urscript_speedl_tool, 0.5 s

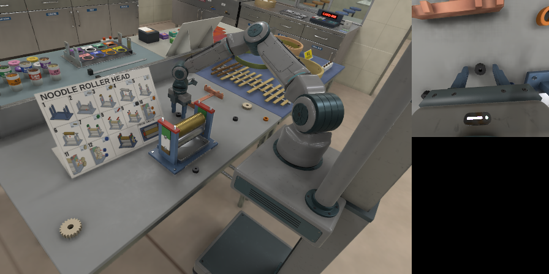R -50 700 1028, 0 100 0, 76 0 -65, 56. Base. Camera 717, 8 63 77, 99 -12 0

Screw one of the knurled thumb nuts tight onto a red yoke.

speedl(in_tool([-0.001, -0.001, 0.006, 0.00, 0.00, 0.02]), a=5)
rq_move(218)
set_base([0.000, 0.000, 0.000])
